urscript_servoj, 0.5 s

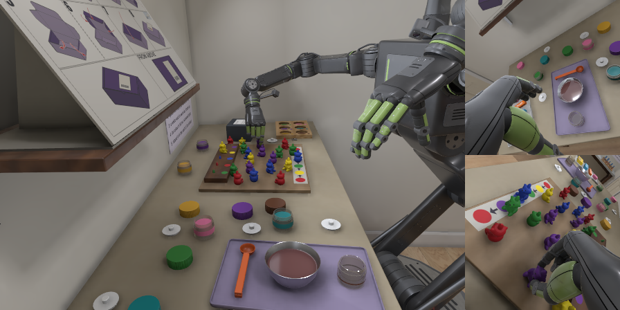R joints 80 66 -93 85 124 -67 -79, 453 -319 44, 0 0 -100, 5 100 0, 11, tips 15 27 124, 15 63 126, 7 44 74, -10 40 66, -21 39 59. L joints 36 86 -4 118 84 -87 28, 397 399 273, 0 0 -100, -100 0 0, 96, tips 15 12 123, 21 -106 124, 4 -106 125, -13 -107 122, -28 -104 102. Torso joints 349. Base. Camera 714 834 458, -12 -92 -37, -99 15 -6
servoj([1.3982, 1.1501, -1.6166, 1.4843, 2.1643, -1.1710, -1.3762]) # right
rq_move(226) # right
set_thumb([0.015, 0.027, 0.124]) # right
set_index([0.015, 0.063, 0.126]) # right
set_middle([0.007, 0.044, 0.074]) # right
set_ring([-0.010, 0.040, 0.066]) # right
set_little([-0.021, 0.039, 0.059]) # right
servoj([0.6321, 1.5034, -0.0741, 2.0607, 1.4714, -1.5258, 0.4943]) # left
rq_move(0) # left
set_thumb([0.015, 0.012, 0.123]) # left
set_index([0.021, -0.106, 0.124]) # left
set_middle([0.004, -0.106, 0.125]) # left
set_ring([-0.013, -0.107, 0.122]) # left
set_little([-0.028, -0.104, 0.102]) # left
set_torso([0.349])
set_base([0.000, 0.000, 0.0000])

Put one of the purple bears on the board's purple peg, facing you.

servoj([1.4002, 1.1489, -1.6157, 1.4835, 2.1628, -1.1676, -1.3669]) # right
rq_move(255) # right
set_thumb([0.015, 0.035, 0.123]) # right
set_index([0.016, 0.055, 0.123]) # right
set_middle([0.007, 0.044, 0.069]) # right
set_ring([-0.010, 0.040, 0.061]) # right
set_little([-0.020, 0.039, 0.055]) # right
